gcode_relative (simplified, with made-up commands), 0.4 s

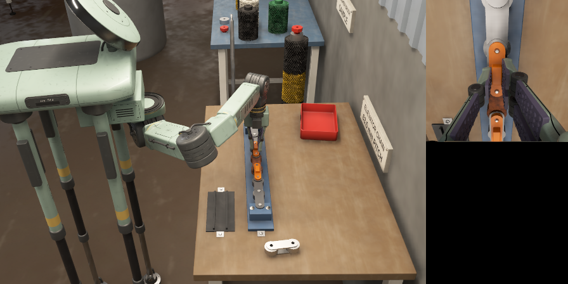R 599 -20 71, 0 0 -100, 99 -15 0, 13. Base. Camera 336 -1332 1069, 7 80 -59, 99 -12 -5

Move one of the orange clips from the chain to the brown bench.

G91 G1 X0.8 Y0.1 Z22.8 A0.0 B0.0 C0.0 S0.2
